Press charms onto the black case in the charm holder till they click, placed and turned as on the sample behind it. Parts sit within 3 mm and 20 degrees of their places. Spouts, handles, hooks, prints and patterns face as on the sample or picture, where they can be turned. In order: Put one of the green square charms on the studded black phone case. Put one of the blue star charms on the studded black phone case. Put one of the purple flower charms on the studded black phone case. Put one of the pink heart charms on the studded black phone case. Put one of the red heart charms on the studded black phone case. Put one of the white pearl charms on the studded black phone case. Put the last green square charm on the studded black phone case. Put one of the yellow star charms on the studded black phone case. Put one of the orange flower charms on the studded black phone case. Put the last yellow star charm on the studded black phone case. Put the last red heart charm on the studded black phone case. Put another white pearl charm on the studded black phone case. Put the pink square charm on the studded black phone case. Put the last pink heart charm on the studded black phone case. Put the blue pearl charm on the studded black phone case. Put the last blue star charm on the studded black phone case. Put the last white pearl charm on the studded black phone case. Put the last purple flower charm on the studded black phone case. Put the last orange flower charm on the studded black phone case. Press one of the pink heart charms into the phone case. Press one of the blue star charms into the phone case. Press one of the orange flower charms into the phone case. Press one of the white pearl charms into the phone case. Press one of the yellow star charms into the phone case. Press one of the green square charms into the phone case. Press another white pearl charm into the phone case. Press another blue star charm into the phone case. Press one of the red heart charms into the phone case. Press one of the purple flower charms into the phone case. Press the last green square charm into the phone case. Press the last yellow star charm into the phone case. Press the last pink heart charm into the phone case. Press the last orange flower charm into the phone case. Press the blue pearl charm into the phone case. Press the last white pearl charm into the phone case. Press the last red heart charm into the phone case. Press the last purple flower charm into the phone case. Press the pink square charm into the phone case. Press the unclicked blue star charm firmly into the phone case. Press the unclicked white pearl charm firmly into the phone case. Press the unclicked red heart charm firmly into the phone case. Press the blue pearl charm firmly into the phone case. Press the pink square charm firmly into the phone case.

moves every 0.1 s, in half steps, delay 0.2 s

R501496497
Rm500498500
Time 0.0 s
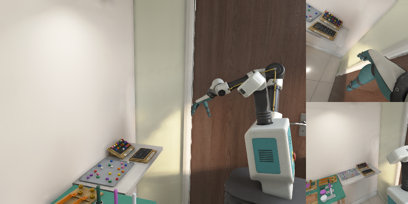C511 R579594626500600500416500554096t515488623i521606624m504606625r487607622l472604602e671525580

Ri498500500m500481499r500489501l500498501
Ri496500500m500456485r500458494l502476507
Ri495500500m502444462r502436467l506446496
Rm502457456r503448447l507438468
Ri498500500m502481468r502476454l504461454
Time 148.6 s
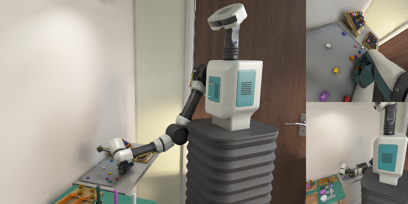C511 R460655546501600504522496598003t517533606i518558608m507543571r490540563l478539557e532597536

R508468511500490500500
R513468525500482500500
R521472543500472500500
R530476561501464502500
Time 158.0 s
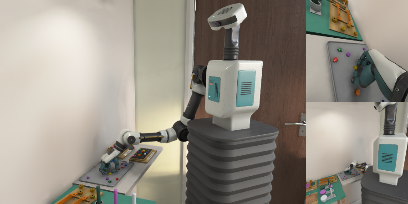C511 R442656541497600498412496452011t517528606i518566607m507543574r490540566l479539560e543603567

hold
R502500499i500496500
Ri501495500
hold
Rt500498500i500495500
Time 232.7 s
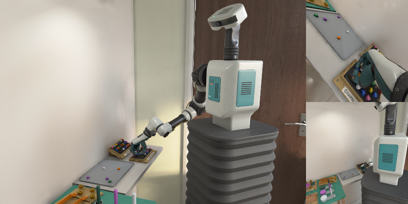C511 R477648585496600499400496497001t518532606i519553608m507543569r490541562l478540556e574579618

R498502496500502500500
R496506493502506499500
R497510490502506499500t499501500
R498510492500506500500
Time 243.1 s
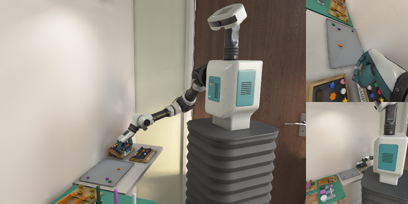C511 R458644584496600498417496445002t517533607i518558608m507543570r490541562l478540556e553574621

hold
hold
hold
hold
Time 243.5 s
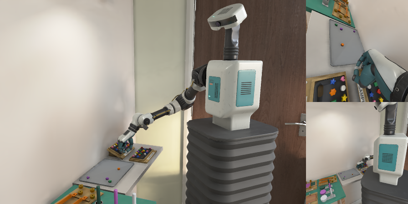C511 R458644585497600497418496443002t517533607i518558608m507543570r490541562l478540556e552572623

hold
hold
R498498496
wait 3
B500500495
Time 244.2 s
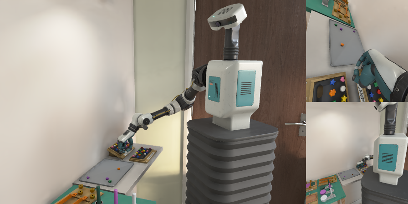C511 R458644585497600497418496443002t517533607i518558608m507543570r490541562l478540556e552572622

B500500482
B500500464
B500500449
R504496498 B500500441
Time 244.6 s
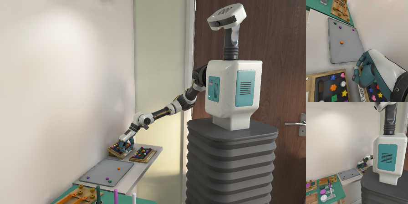C511 R460644589497600497416496446002t517533607i518558608m507543570r490541562l478540556e554572623

B500500441
B500500448
B500500462
B500500481
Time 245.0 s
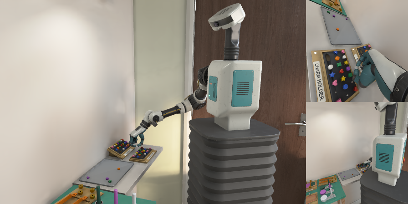C511 R475644609496600498408496461002t517533607i518558608m507543570r490541562l478540556e573572627

hold
hold
hold
hold
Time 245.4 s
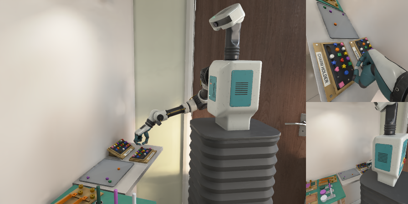C511 R480644615496600498406496465002t517533607i518558608m507543570r490541562l478540556e581572627

hold
R501502497
R501506497
R501510497
R498512496
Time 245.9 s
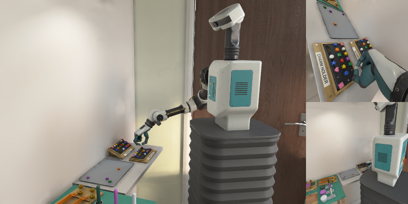C511 R480644615496600498406496465002t517533607i518558608m507543570r490541562l478540556e581572627

R498510496
R499504498
R502500499
hold
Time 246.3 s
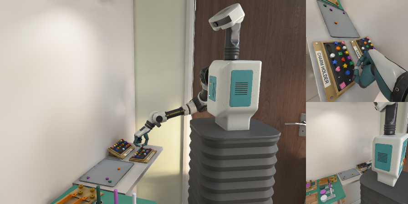C511 R480647614496600498406496465002t517533607i518558608m507543570r490541562l478540556e580575625

R501498497
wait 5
R499500498
R496506497502500499500
R496510497
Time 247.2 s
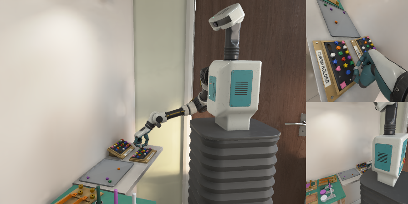C511 R480647615496600498406496465002t517533607i518558608m507543570r490541562l478540556e581576625

R496510497
R499510498
R501508497
hold
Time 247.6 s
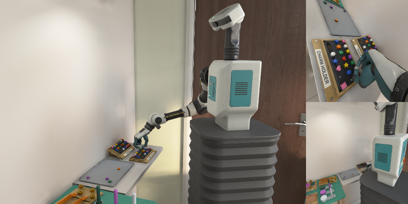C511 R480650615497600499406496465002t517533607i518558608m507543570r490541562l478540556e580578622

R499500498
R499498498
hold
hold
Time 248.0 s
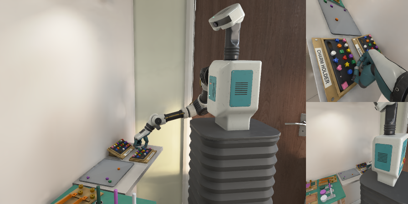C511 R480651615497600499406496465002t517533607i518558608m507543570r490541562l478540556e580580621

Rt500501499i500499499
Rt500499500i500499500
Rt500498500i500502500
Rt500495500i500504500
Rt500493502i499508500m500500501r500500501l500500501
Rt500497500m500500503r500500502l500500502
